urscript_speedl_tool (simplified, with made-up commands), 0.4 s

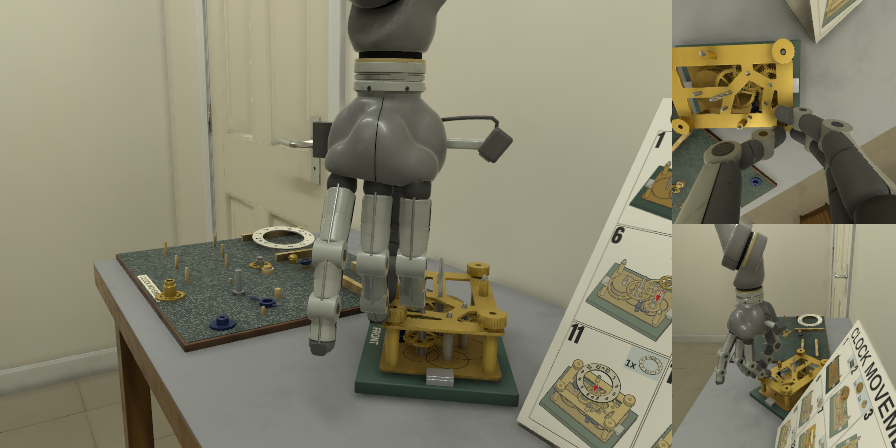R 43 175 490, -1 100 2, -24 2 -97, 4, tips 0 -9 171, 30 -3 174, 0 18 180, -30 95 176. Base. Camera 267, 0 22 97, 100 -1 0

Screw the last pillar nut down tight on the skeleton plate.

speedl(in_tool([0.000, 0.000, 0.000, 0.00, 0.00, 0.00]), a=5)
rq_move(213)
set_thumb([0.000, -0.040, 0.006])
set_index([0.000, 0.057, 0.006])
set_middle([0.000, 0.025, -0.002])
set_ring([0.000, 0.030, -0.015])
set_base([0.000, 0.000, 0.000])
